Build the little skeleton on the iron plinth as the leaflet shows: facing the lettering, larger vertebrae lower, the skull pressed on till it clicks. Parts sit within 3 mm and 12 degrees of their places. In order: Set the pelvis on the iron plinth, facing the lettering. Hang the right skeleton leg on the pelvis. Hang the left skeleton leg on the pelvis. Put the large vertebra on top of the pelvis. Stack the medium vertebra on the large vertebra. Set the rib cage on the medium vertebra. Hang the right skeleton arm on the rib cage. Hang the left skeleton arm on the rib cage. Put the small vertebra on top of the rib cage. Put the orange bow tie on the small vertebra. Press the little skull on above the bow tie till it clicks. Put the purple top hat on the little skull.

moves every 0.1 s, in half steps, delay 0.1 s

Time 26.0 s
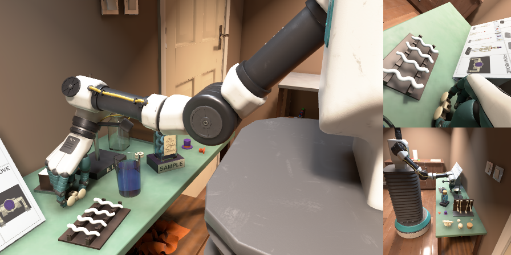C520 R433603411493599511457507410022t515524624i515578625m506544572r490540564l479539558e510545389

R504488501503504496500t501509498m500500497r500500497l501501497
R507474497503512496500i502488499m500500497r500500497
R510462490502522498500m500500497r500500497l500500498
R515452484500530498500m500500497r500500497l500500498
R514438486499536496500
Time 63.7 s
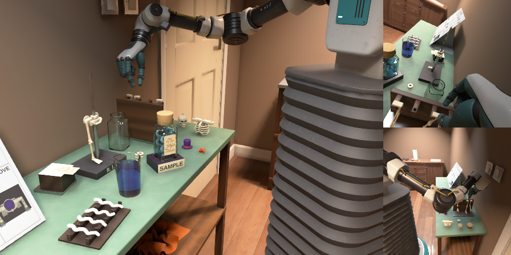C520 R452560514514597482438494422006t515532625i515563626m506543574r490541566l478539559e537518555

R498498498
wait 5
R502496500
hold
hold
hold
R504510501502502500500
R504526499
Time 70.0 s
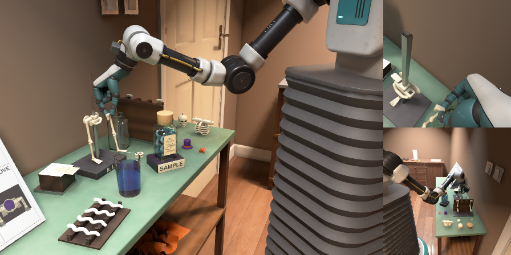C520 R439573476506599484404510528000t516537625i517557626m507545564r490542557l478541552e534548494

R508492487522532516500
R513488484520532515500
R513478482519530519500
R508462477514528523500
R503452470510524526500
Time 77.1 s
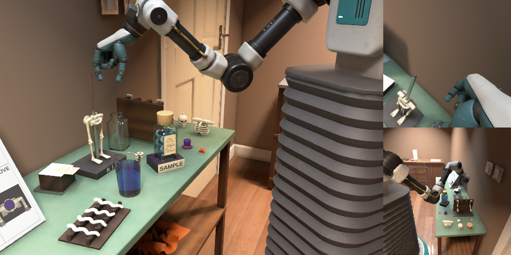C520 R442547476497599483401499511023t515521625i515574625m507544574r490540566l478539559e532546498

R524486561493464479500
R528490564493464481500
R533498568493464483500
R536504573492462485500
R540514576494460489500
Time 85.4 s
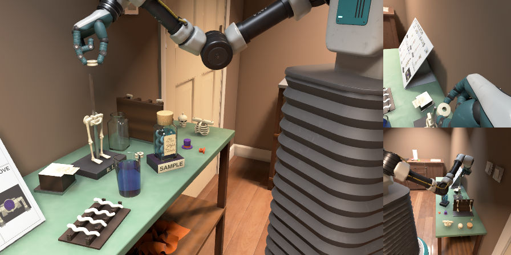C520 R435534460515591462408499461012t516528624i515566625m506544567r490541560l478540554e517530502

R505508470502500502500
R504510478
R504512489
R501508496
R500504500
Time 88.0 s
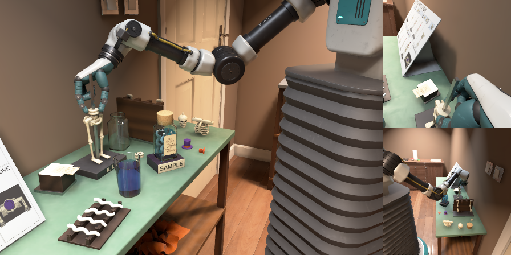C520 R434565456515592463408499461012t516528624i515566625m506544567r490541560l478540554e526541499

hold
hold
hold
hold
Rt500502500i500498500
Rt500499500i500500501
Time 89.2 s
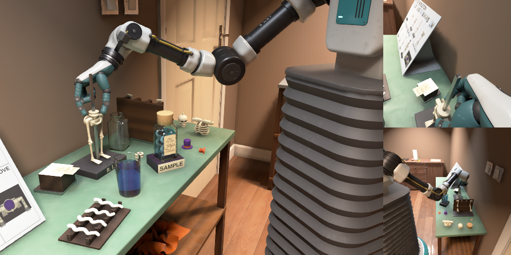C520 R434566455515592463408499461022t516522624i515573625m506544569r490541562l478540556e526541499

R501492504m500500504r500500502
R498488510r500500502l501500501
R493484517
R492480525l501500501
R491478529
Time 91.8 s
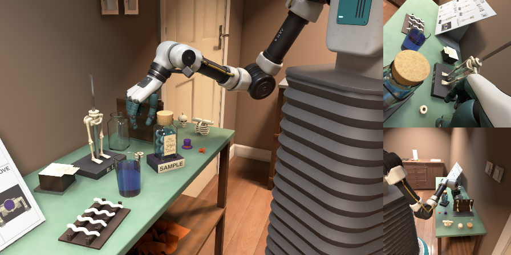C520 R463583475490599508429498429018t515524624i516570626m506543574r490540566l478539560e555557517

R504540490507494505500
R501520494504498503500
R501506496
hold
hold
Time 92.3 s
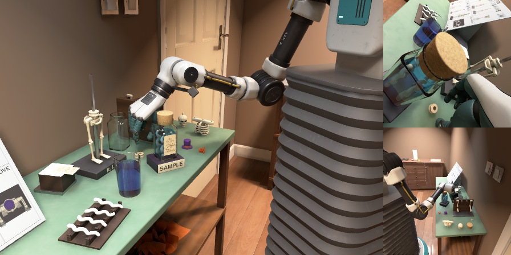C520 R464592473484598514433500426018t515524624i516570626m506543574r490540566l478539560e560560511

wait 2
R495512493
R488528490
R488542490
R491544494
R498540500
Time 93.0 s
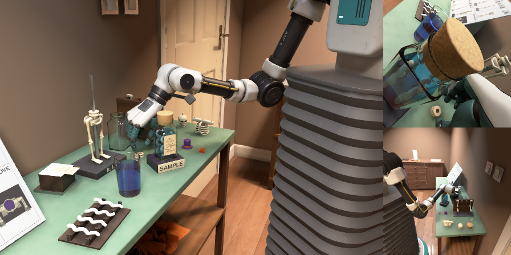C520 R462599472485598514433500426018t515524624i516570626m506543574r490540566l478539560e559561507

R500528502
R502514500
hold
hold
hold
Ri499500500
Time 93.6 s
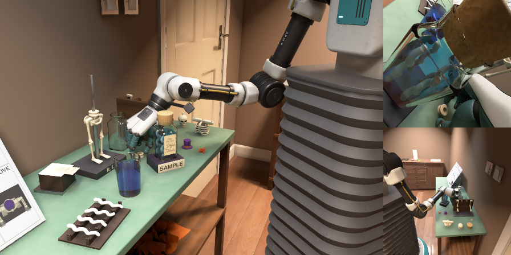C520 R462603472484598514433500426018t515524624i515570625m506543574r490540566l478539560e560561507

Rt500504500i500495500
Ri500495500
Rt500504500i500494500
Rt499504500i500494500
Ri501494499
Rt500503500i501493499
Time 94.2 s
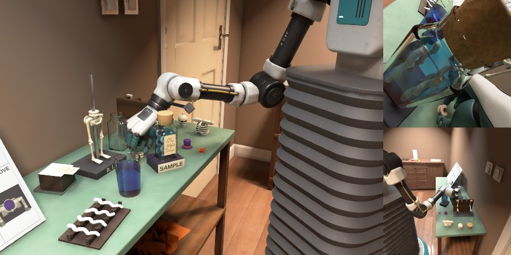C520 R462603472484598514433500426010t515529624i515564626m506543574r490540566l478539560e560561507

Rt500499500i500497500
Rt501504499i501495499m500500499r500500499l501500499
Rt501509498i501491497m500500497r500500497l501500497
hold
R502496500t501509498m500500497r500500497l501500497
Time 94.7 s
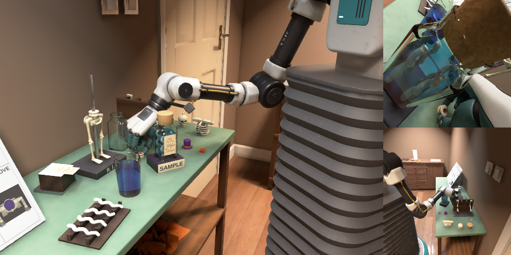C520 R462603472484598514433500426008t515530624i515561625m506544572r490540564l479539558e560561507

R502480500i501492498m500500497r500500497l501501497
R500460500m500500497r500500497
R496438497m500500497r500500497l500500498
R497424495t500506499i501494499m500500497r500501497l500500498
R492408497500502502500t500504499i501496499m500500497r500501498l500501499
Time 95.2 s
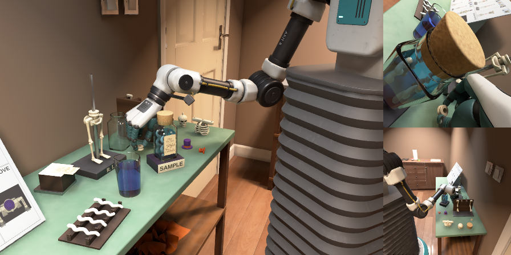C520 R461596472484598514433500426007t515530624i515561626m507544568r490540560l479540554e559560508

R489396496502504502500m500500499r500502500
R484388497502506502500m500500501l500500501
R482386497502506500500
R478386500504508501500
R476388500504512501500
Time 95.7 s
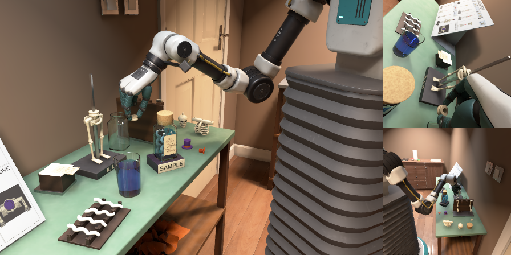C520 R457568472484597516430500429008t515530624i516562626m507544567r490542559l479540554e547556506

R470388499502518502500m500500501r500499501l500500501
R464392496500522502500
R453396488498528500500
R447404479496530499500
R443418464496530499500
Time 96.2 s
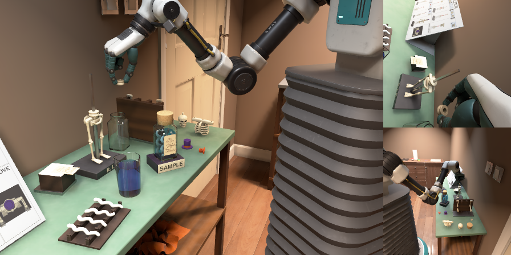C520 R447543470487597518417499444008t515530624i516562626m507544568r490541560l478540555e531545493

R445432452498528500500
R452450445498522498500
R462464447500516500500
R475482457502510500500
R487496467502506500500
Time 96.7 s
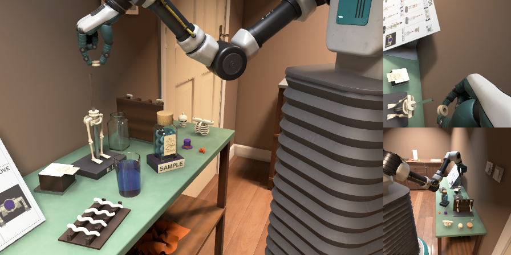C520 R436533459491598519409500459008t515530624i516562626m507544568r490541560l478540555e522532475

R495502481
hold
R502496498500500502500
R504496501
hold
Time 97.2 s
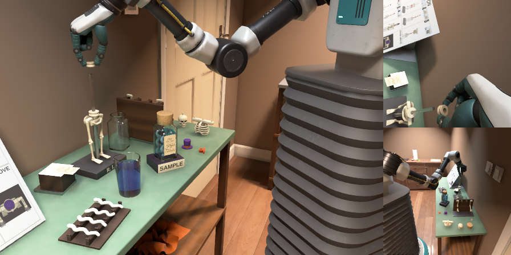C520 R435533456491598519408500460008t515530624i516562626m507544568r490541560l478540555e522531473

hold
R504504490
R505510485500500502500
R504514487
R503512492
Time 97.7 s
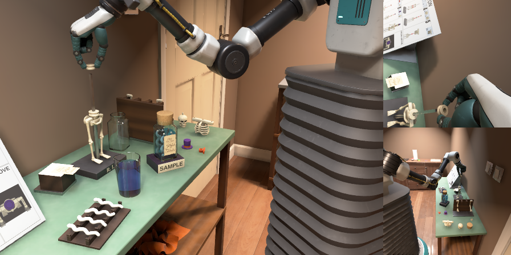C520 R435535455491598519408499460008t515530624i516562626m507544568r490541560l478540555e523532472

R502510498
R500508500
R500504502
R500502502
R502504500
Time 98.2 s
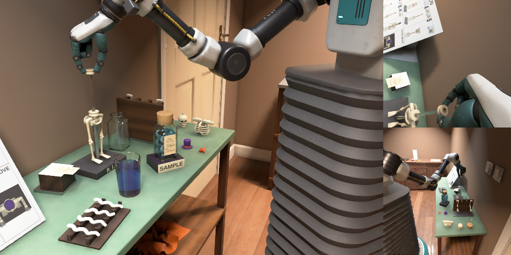C520 R434538455491598519408499460008t515530624i516562626m507544568r490541560l478540555e524533472

R502504498
hold
hold
hold
R504486499504500503500
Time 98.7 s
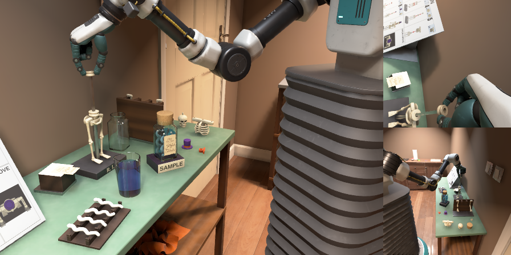C520 R434539455491598519408499460008t515530624i516562626m507544568r490541560l478540555e525534472

R504474501508500503500
R505466505513500506500
R505470509515500509500
R505480507511500506500
hold
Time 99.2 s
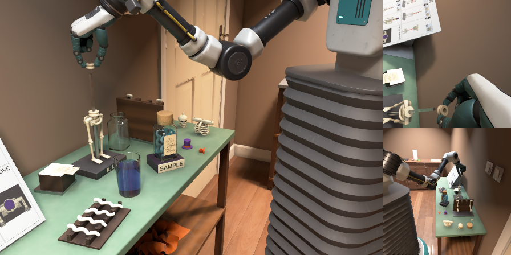C520 R434534456486595527408498460008t515530624i516562626m507544568r490541560l478540555e525533470

hold
hold
R503500492492500497500
R504506489483500491500
R504512490485500491500
R503514494
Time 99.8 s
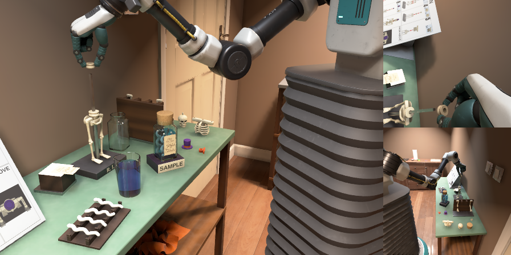C520 R435534455489597523408499460008t515530624i516562626m507544568r490541560l478540555e524532470

R503512496498500500500
R500508498t501505499i500496499
R500504500
R500504502
R502504500
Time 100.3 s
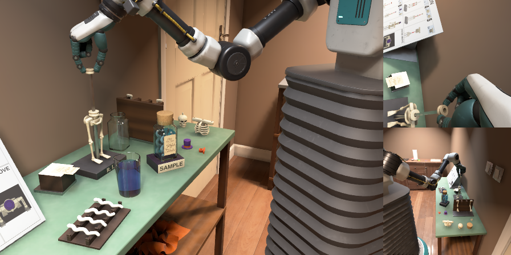C520 R434537455490598520408499460008t516530624i515562626m507544568r490541560l478540555e524533472

R502504500
R502502498
hold
hold
R504488499
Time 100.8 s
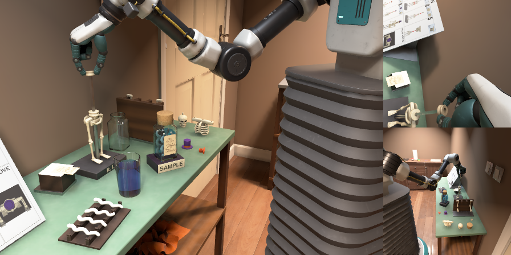C520 R434539455491598520408499460008t516530624i515562626m507544568r490541560l478540555e524534472

R504482499
R503474496509500506500
R505476497519500509500
R505478495520500512500
R507480495516500511500
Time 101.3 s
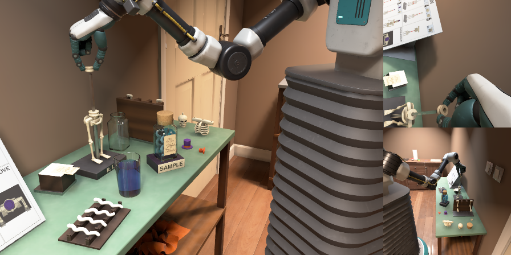C520 R434535455487595527408499460008t516530624i515562626m507544568r490541560l478540555e525533468

R505484497511500508500
hold
R502496500
hold
hold
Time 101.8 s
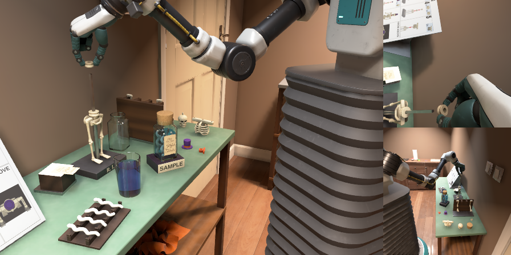C520 R434533454483593533408497460008t516530624i515562626m507544568r490541560l478540555e526533466

R504502501489500494500
R504506501480500488500
R504512503482502489500
R504514503489500494500
R502514498494500497500
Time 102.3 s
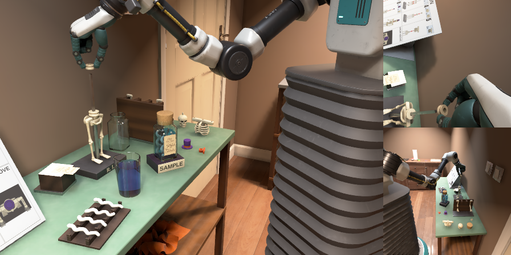C520 R435535455489597523408499461008t516530624i515562626m507544568r490541560l478540555e525533470

R500508500
R500504500
R500504502t499504499
R502504500
R502504500
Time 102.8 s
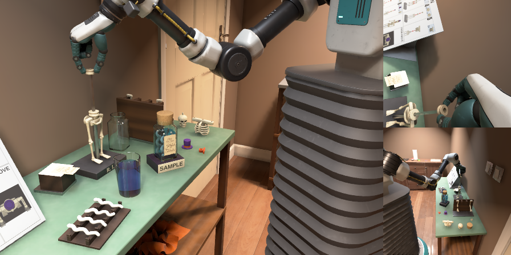C520 R434538455490597522408499461008t516530624i515562626m507544568r490541560l478540555e525533471

R504500499
hold
hold
hold
R502486498504500503500
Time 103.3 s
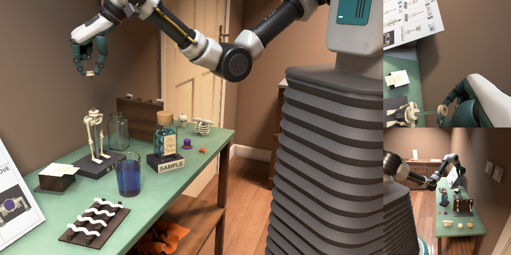C520 R434539455490597522408499461008t515530624i515562626m507544568r490541560l478540555e525534471

R502476498507500505500
R505468497515500509500
R505470495519500509500
R505478495515500507500
hold
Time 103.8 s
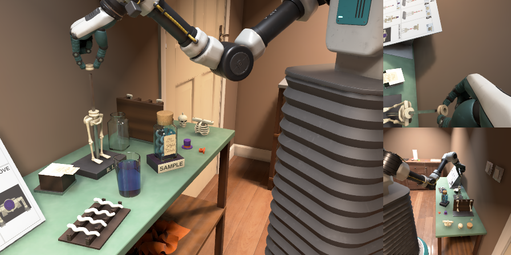C520 R434534455485594531408498460008t515530624i515562626m507544568r490541560l478540555e526532467

hold
hold
R504502499490500498500
R507508497481500495500
R506512499483500495500
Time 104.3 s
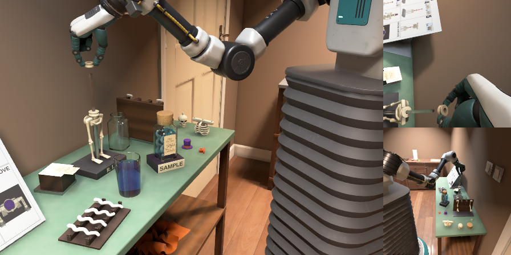C520 R434533454484594531408498461008t515530624i515562626m507544568r490541560l478540555e526532467

R504514499490500496500
R502512498
R502508498
R500504502
R500504502
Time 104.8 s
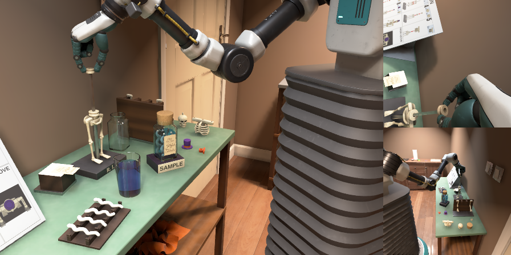C520 R435537454487596523408497461008t515530624i515562626m507544568r490541560l478540555e526534470

R500504502
R504504499
hold
hold
hold
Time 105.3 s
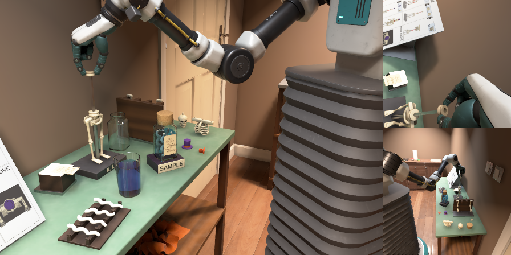C520 R435539454487596523408497461008t515530624i515562626m507544568r490541560l478540555e526535471

R502506498498500500500
R502514500494500497500
R501516504483500493500
R499512506473498489500
R499508506466498486500
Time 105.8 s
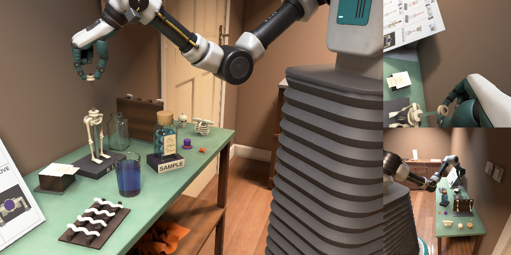C520 R434542454491599513408497461008t515530624i515562626m507544568r490541560l478540555e526536475

R499508506464498486500
R501510506462500483500t501505499
R501514506462500483500
R499520506462498483500t501506499i501495499
R499530506462498485500m500500499r499501499l501500499
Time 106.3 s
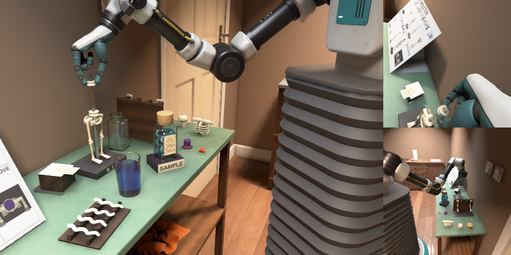C520 R434546455503599486408497461008t515530624i515562626m507544568r490541560l478540555e523537486

R501540506462498485500t500505499i500496499r499501500
R501550504466500486500
R502550502479500490500m500500501
R502552500l500500501
R502542498
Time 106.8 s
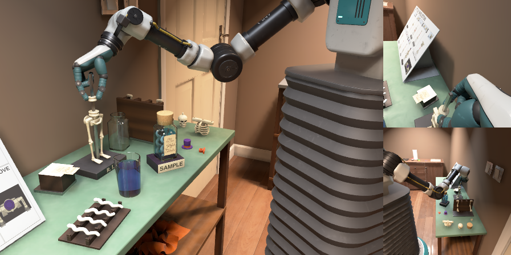C520 R434558455514591462408497461008t515530624i515562626m507544568r490542560l479540554e524539499

R504532499
R504514501
hold
R502498500
hold
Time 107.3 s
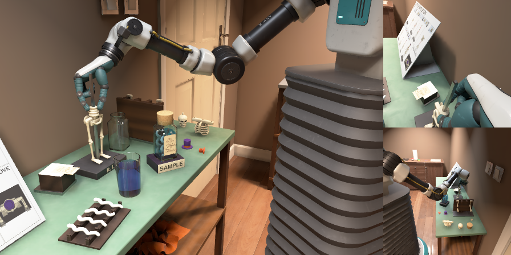C520 R434563455514591462408497461008t515530624i515562626m507544568r490542560l478540555e526540499

hold
Rt501504499
Rt500502499i500498499
Rt499500500i500501500
Rt500498500i500503500
Rt500496500i500504500
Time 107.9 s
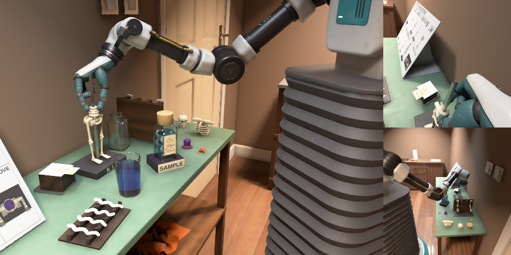C520 R434563455514592462408497461010t515529624i515563626m507544568r490542560l478540555e526540499

Rt500492500i499508500m500500502r500500502l500500501
Rt500495500i500506500m500499503r500499503l500500502
Rt500498500m500499503r500498503
Rm499500503r500499503l500500502
R501494504
R498494512m500500502r500500502
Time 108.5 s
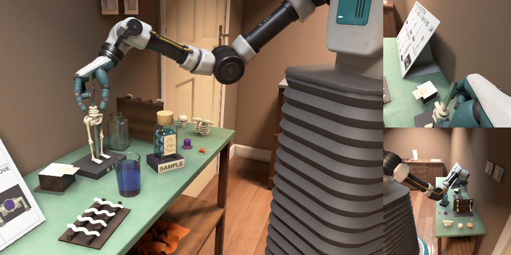C520 R434563455514591462408497461019t515523624i515570626m506543572r490540564l478540558e526540499

R492492521m500500502l501500501
R489490527
R489488531
R488490533l500499501
R492490525
